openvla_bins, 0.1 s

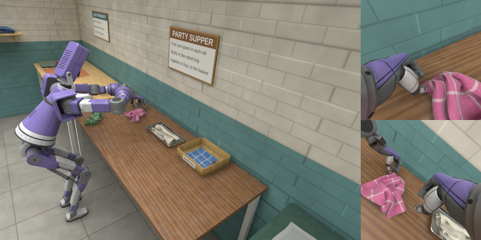R -368 -113 1848, -1 84 54, 70 -37 60, 27, tips 15 26 124, 21 68 126, 4 68 125, -12 67 122. L -368 -117 2122, 14 98 16, -87 20 -45, 29, tips 15 -25 124, 21 -69 125, 4 -69 125, -13 -70 121. Base. Camera 937, 7 -88 -46

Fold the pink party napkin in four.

128 128 128 128 128 128 71 128 128 128 128 128 128 128 128 128 128 128 128 128 129 128 128 128 128 78 128 128 128 128 128 128 128 128 128 128 128 128 128 128 128
